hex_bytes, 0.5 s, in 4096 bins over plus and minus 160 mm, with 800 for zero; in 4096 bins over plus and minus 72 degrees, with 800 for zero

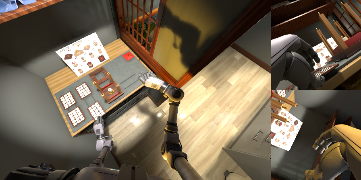R 71 525 318, -23 22 95, -97 -11 -21, 50, tips 15 14 124, 23 79 125, 5 79 125, -11 40 66, -27 38 60. L -313 908 67, -17 55 82, 16 83 -53, 32, tips 15 -23 124, 23 -70 125, 5 -70 125, -11 -40 66, -27 -38 59. Base. Camera 949, 0 93 36, 100 0 0

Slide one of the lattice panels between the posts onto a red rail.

8008008008008008007B68008008008008008008008008008008008008008008007F184E8237F67C17FEAB3800800800800800800800800800800800800800800800800800800
